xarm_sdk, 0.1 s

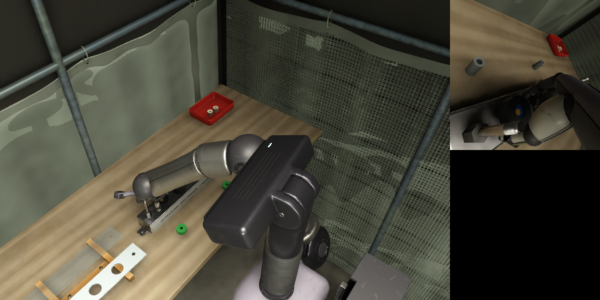R 492 -97 62, 0 0 -100, 48 -88 0, 37, tips 13 6 105, 13 72 106, 5 38 57, -8 35 51. Base. Camera -101 347 977, 44 -55 -71, -79 -62 -1
arm.set_servo_cartesian([492.1, -96.8, 62.3, -179.9, 0.1, 28.9])
arm.set_gripper_position(385)
arm.move_thumb(12.5, 5.7, 104.7)
arm.move_index(13.1, 72.0, 105.8)
arm.move_middle(5.2, 37.7, 57.4)
arm.move_ring(-8.3, 35.5, 50.8)
base.move(0.0, 0.0, 0.0)

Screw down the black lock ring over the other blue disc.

arm.set_servo_cartesian([491.2, -95.9, 63.0, -179.9, 0.1, 65.4])
arm.set_gripper_position(379)
arm.move_thumb(12.1, 6.4, 104.7)
arm.move_index(13.0, 72.4, 105.7)
arm.move_middle(5.2, 37.4, 60.9)
arm.move_ring(-8.3, 34.5, 54.8)
